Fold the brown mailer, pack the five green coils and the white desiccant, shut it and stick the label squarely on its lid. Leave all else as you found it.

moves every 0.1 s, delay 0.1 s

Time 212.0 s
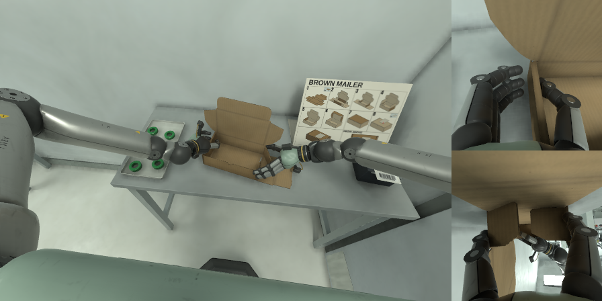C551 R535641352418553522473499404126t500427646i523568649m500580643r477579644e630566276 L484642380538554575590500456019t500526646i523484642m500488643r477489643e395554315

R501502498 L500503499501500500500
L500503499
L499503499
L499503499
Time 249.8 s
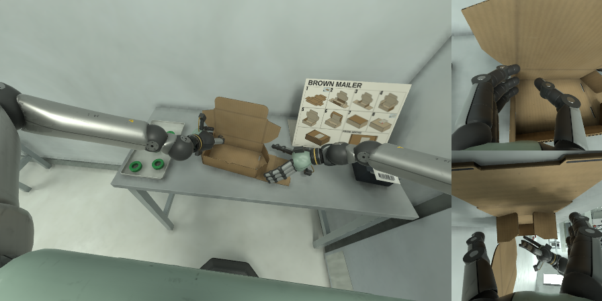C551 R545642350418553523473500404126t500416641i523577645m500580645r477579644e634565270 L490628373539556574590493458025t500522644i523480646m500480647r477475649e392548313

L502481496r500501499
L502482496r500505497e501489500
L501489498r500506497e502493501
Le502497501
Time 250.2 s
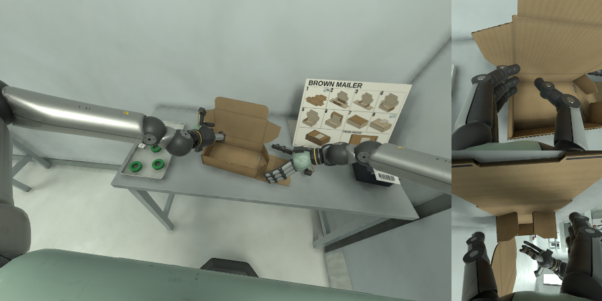C551 R545642350418553523473500404126t500416641i523577645m500580645r477579644e634565271 L490621372539555574590492458025t500522644i523480646m500480647r477478647e392544313

hold
R499499499
R499499498500500499500t500507503i500496501m500493502r500495502 L500500499499498499500t500502500i500497500m500497500r500498500
R500499498499500496500t500511504i500493501m500489502r500492502 L502500497493491497500t500505500i500494500m500494500r500495500
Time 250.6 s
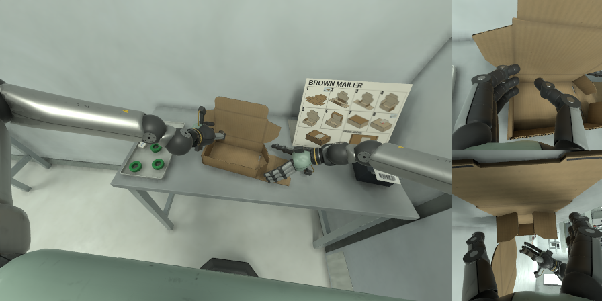C551 R545641350419553523473500404126t500417641i523576646m500578645r477579644e634564270 L491621372538556574591491459025t500522644i523480646m500479647r477479647e392543313

R500499499498499493500t500513504i500490501m500487502r500489502 L503501496488483496500
R500500500498499492500t500511502i500489500m500489500r500489501 L504500497485479495500r500496500
R501500500498500491500t500506501i500489500m500490500r500490501 L504500498484478495500
R500499498498500491500t500503500i500489500m500490500r500490500 L503501497484478495500e539492517
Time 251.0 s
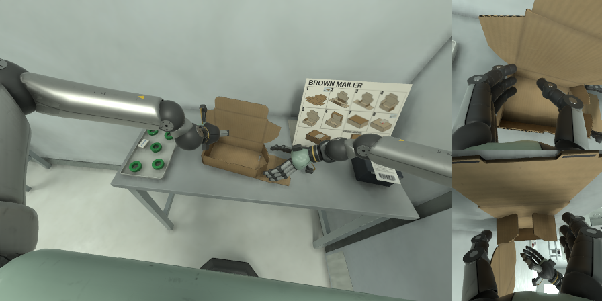C551 R546642349425563521474500404115t500431645i523563647m500563647r477565647e633561273 L492622371523569569597478488035t500527645i523474646m500474647r477474647e404541320

R499498498498499491500t500504500i500489500m500490500r500489500e494488512 L502501496485477495500
R499498499498499491500t500507500i500489500m500489500r500489500 L502500496485477495500
R499499500498500491500t500510500i500489500m500489500r500489500 L503500496484478495500
R500500499497500491500t500511499i500489500m500488500r500489500 L503502497484478495500e525496506
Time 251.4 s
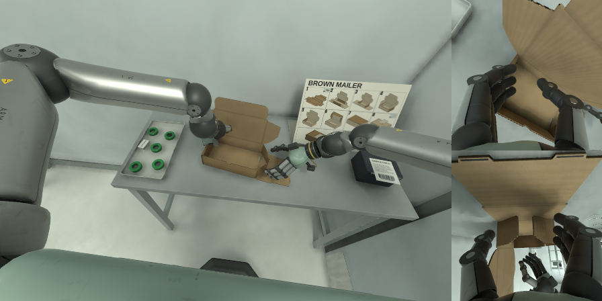C551 R546643349434573518474501403097t500436646i523550647m500550647r477552647e631557277 L493624370509582556592472527035t500527645i523474646m500474647r477474647e418539324

R499498499498499491500t500511499i500488500m500488500r500488500 L503502497484478495500e525488504
R499499498498499490500t500510499i500488500m500488500r500488500 L502501497484478495500e524483502
R499499498498500491500t500510500i500495500m500495500r500489500 L502501497485479495500e520490502
R499499499498500491500t500511500i500495500m500495500r500495500 L502503497485479494500e515497502
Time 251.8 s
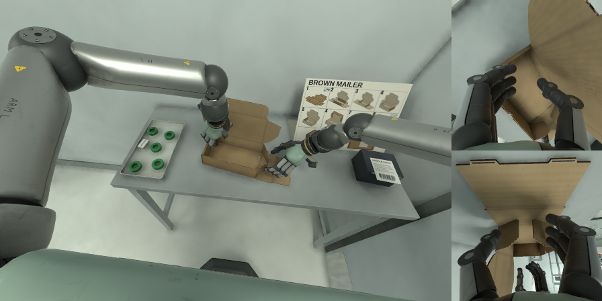C551 R546642349445582515475501403073t500448645i523537647m500538647r477539647e628553281 L494625368500593536576476561035t500527645i523474646m500474647r477474647e427533326

R500499499498500491500t500511500r500496500 L502504498484479494500e516497502
R499499499498499491500t500511500 L501505498484479494500e516494501
R499499499497499491500t500499500i500499500m500499500r500499500 L501507498485479494500e514501502
R499499499497500491500t500507499i500495499m500495499r500494499 L501511497485479495500e510511503
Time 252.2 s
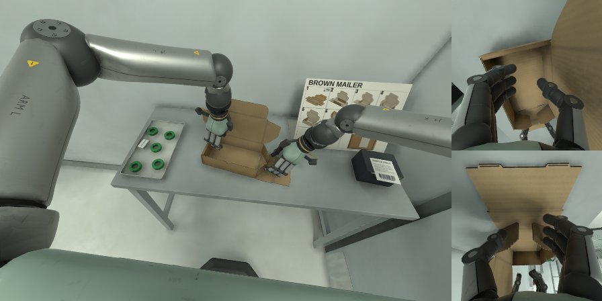C551 R547642349456589512476501403060t500458645i523535647m500536647r477536647e624549286 L495628367501599512550489586035t500527645i523474646m500474647r477474647e433531326

R499499499498500490500t500501500i500499500m500499500r500499500 L501516497486480495500e509521505
R499499499498499490500t500505500 L500525498491487496500e507525505
R499499499498499491500t500504500i500500501m500499500r500499500 L499533499e507524504
R499500498498500491500t500513498i500495499m500494499r500494499 L499534498499500500500e507521503
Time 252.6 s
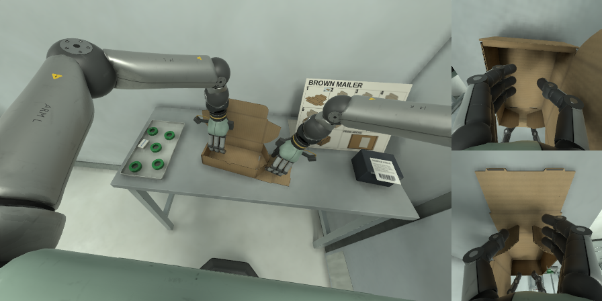C552 R547643348469595508477501403056t500461645i523534647m500534647r477534647e618546292 L496639366505600498531500595035t500527645i523474646m500474647r477474647e435541328

R499499499498500491500t500502500i500501500m500501500r500501500 L499529498500500500500
R500499499498499491500 L499522498
R500499499498500491500t500497501 L499515500
R499499499498500491500 L499512499
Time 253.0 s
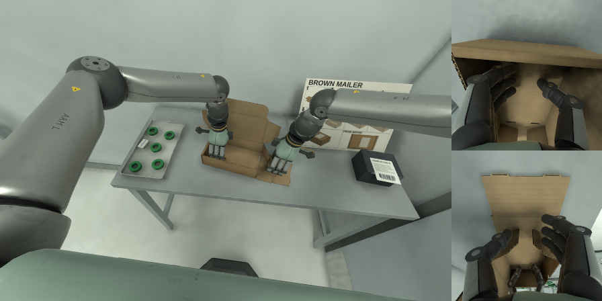C551 R547643348482598506478501403052t500464645i523534647m500534647r477534647e611543297 L496649366505600498531501595035t500527644i523474646m500474647r477474647e437547328

R499499499498499491500 L499512499
L499513499t500501501
Li500499502
Lt500499500i500499501r500501499
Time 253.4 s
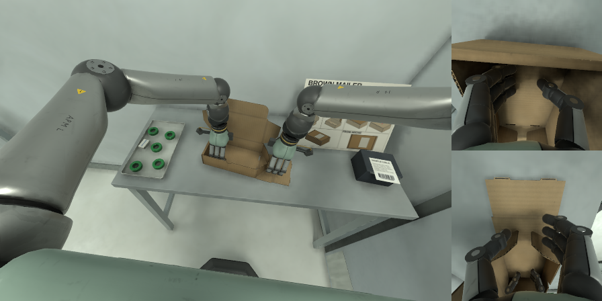C551 R548643349490599504479502402054t500464645i523535647m500535647r477534647e606541302 L496649367504600499531500595036t500527644i523474645m500473646r477474647e438547330

Lt500495499i500501501m500502500r500503499
Lt500492498i500503500m500504499r500505499
Lt500492498i500504500
Lt500491498m500506499r500504499
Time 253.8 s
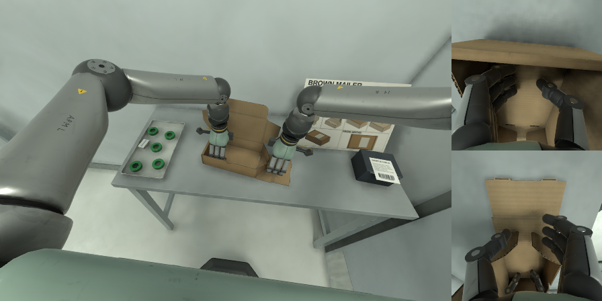C551 R548643349490599504479501402054t500464645i523535647m500535647r477534647e606541302 L496649367504600498531501595033t500524643i523474645m500473645r477477646e438547329

R499499501 Lt500494499m500505500r500502500
Lt500497500r500501500
R499500501 Lt500501501i500502502m500503501r500499501
Lt500503502r500497501
Lt500504502i500501502m500502501
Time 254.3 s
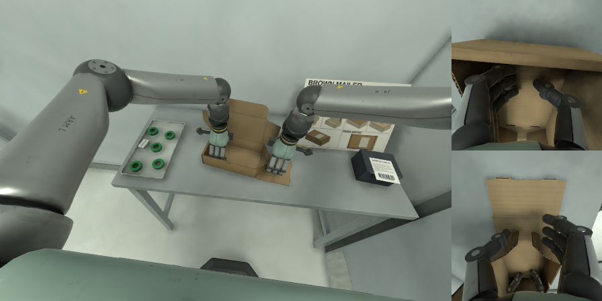C551 R547643349490599504479502402054t500464645i523535647m500535647r477534647e606541302 L496649367503600498531501595028t500520642i523475645m500474645r477479646e439547330

R495500502 Lt500505502m500501501r500496501
R486501506500498499500 Li500500502
R480502509500496499500 Lt500506502
R478502509500495500500e480500511
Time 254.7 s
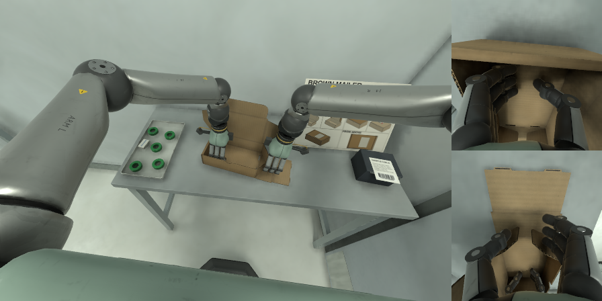C551 R541644352490599503483502402054t500464645i523535647m500535647r477535647e601542305 L496649367503600498531501595028t500520643i523475645m500474645r477478646e439547329

R479501508500496500500e480498510
R481500507 Lm500500501
R482500506 Lt500507502r500497501
R482500506t500499500
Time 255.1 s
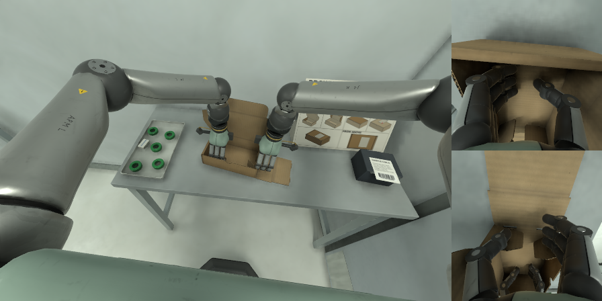C551 R535644354490599503485502401053t500464645i523535647m500535647r477535647e593542309 L496649367503600498531501595028t500520643i523475645m500474645r477478646e439547330

R483500506
R486500505r500501500
R489500503
R491500503
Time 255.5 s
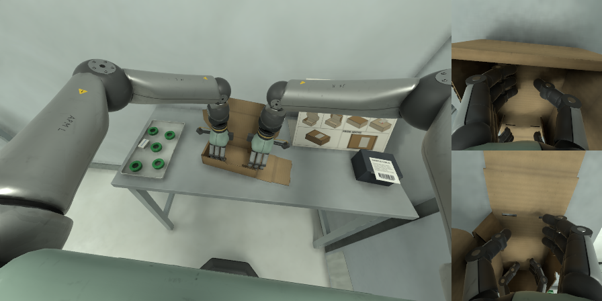C551 R529644356490599503485502401053t500464645i523535647m500535647r477534647e588542311 L496649367503600498531501595029t500521643i523475645m500474645r477477646e439547330

R493500503
R496500502
hold
hold
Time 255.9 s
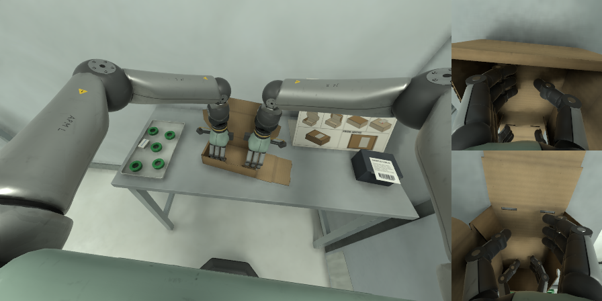C551 R527644357490599503485502401053t500464645i523535647m500535647r477535647e587542311 L496649367503600498531501595029t500521643i523475645m500474645r477477646e439547329

Rt500498500
hold
Rr500502500
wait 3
Rr500501500
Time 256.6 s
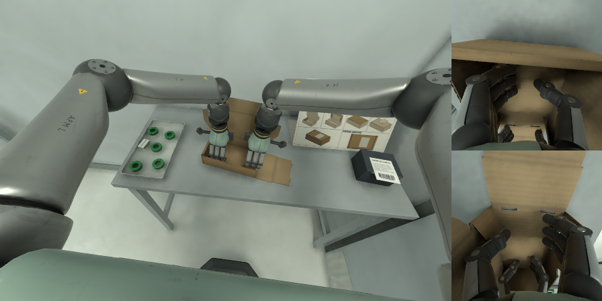C551 R527644357490599503485502401054t500463645i523535647m500535647r477535647e587542311 L496649367503600498531501595029t500521643i523475645m500474645r477477646e439547329

hold
Rt500499500
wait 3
R500501500
R501501500
Rt500500499
hold
hold
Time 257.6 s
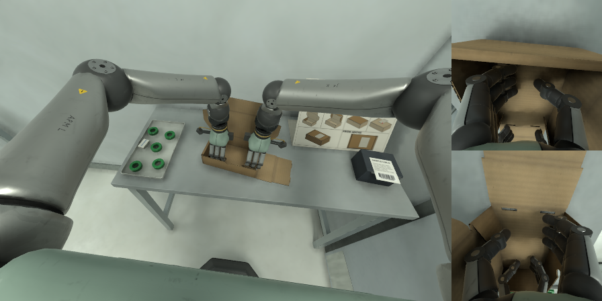C551 R527644357490599503485502401054t500463645i523535647m500535647r477535647e587542311 L496649367503600498531501595029t500521643i523475645m500474645r477477646e439547329

hold
R509499497500503500500t500503501i500496500m500497500r500497500
R519497494500505500500t500506501i500493500m500493500r500493500
R524494492500505501500t500509501i500490500m500490500r500490500
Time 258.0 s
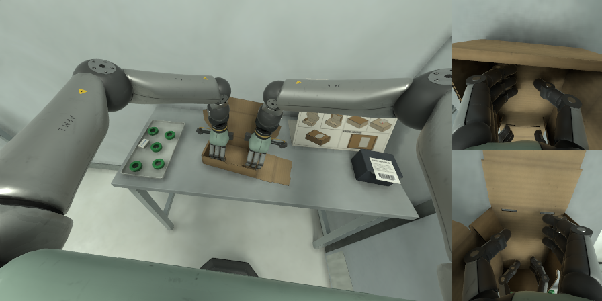C551 R530643356490599504482502402052t500465644i523533647m500534647r477534647e591542310 L496649367504600498531501595029t500521643i523475645m500474645r477477646e439547329

R525492491499503501500t500511500i500489500m500488500r500489500
R527489490499500500500t500512500i500488500m500488500r500488500
R527487490500496499500t500512500i500488500m500488500r500488500
R527486489501488499500t500505499i500497499m500497499r500497499
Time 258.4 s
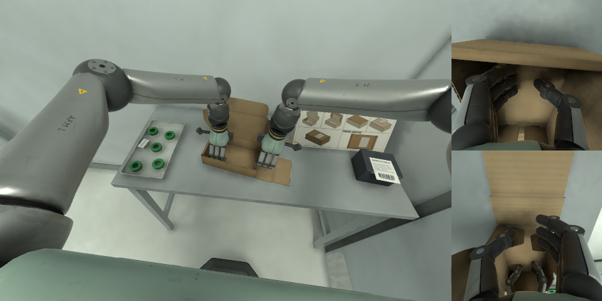C551 R541639352490599504480502402027t500476645i523521647m500521647r477521647e602539304 L496649367503600498531501595029t500521643i523475645m500474645r477477646e439547329

R526485489502480500500t500517494i500491497m500491497r500491497e522484483
R523490491504476500500t500502500i500498500m500498500r500498500
R519495493505474501500t500501501i500500501m500500501r500500501
R516500495505474501500t500507498i500496499m500496499r500496499
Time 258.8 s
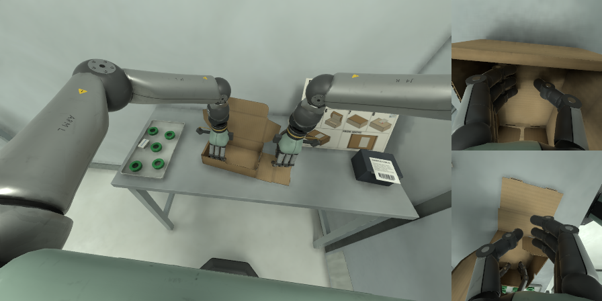C551 R552634347489599506511507401011t500486643i523514646m500514646r477515646e612534296 L496649367503600498531501595029t500521643i523475645m500474645r477477646e439547330

R514502496506474501500t500498502i500500501m500500501r500500501
R512503497506474502500t500503500i500498500m500498500r500498500
R512504497506474502500t500509496i500494498m500495498r500495498
R512505497506474502500t500501500i500499500m500499500r500499500e513499487
